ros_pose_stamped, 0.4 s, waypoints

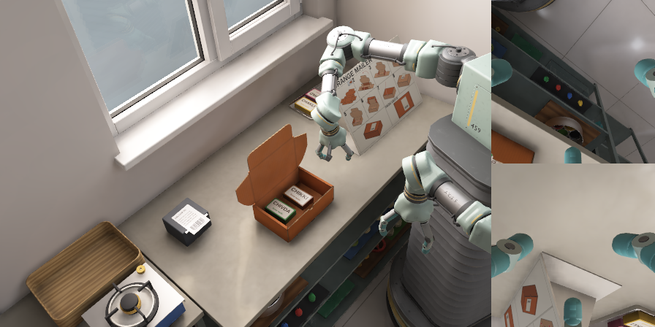R 345 -379 110, -28 -16 -95, 33 -94 6, 75, tips 0 -46 146, 40 23 146, -39 22 146. L 414 84 223, 0 0 -100, -1 100 0, 113, tips 0 65 147, 56 -32 146, -56 -32 146. Base. Camera 1010 659 1291, -21 -68 -70, -90 41 -13
right_pose: {position: {x: 0.3451, y: -0.3794, z: 0.1098}, orientation: {x: 0.973, y: 0.162, z: -0.155, w: 0.058}}
right_gripper: {position: 0.0754}
right_thumb: {thumb_x: 0.0000, thumb_y: -0.0462, thumb_z: 0.1464}
right_index: {index_x: 0.0396, index_y: 0.0226, index_z: 0.1465}
right_middle: {middle_x: -0.0393, middle_y: 0.0225, middle_z: 0.1462}
left_pose: {position: {x: 0.4144, y: 0.0841, z: 0.2230}, orientation: {x: 0.005, y: -1.000, z: 0.001, w: 0.001}}
left_gripper: {position: 0.1128}
left_thumb: {thumb_x: 0.0000, thumb_y: 0.0646, thumb_z: 0.1467}
left_index: {index_x: 0.0556, index_y: -0.0320, index_z: 0.1464}
left_middle: {middle_x: -0.0556, middle_y: -0.0324, middle_z: 0.1463}
base: {forward: 0.0000, left: 0.0000, turn_left: 0.000}

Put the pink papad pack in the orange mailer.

right_pose: {position: {x: 0.3028, y: -0.5508, z: 0.0916}, orientation: {x: 0.978, y: 0.151, z: -0.134, w: 0.050}}
right_gripper: {position: 0.0759}
right_thumb: {thumb_x: 0.0000, thumb_y: -0.0463, thumb_z: 0.1471}
right_index: {index_x: 0.0400, index_y: 0.0227, index_z: 0.1465}
right_middle: {middle_x: -0.0398, middle_y: 0.0225, middle_z: 0.1463}
left_pose: {position: {x: 0.4146, y: 0.0839, z: 0.2229}, orientation: {x: 0.005, y: -1.000, z: 0.001, w: 0.001}}
left_gripper: {position: 0.1131}
left_thumb: {thumb_x: 0.0000, thumb_y: 0.0648, thumb_z: 0.1467}
left_index: {index_x: 0.0553, index_y: -0.0320, index_z: 0.1464}
left_middle: {middle_x: -0.0556, middle_y: -0.0325, middle_z: 0.1462}
base: {forward: 0.0002, left: -0.0001, turn_left: 0.000}
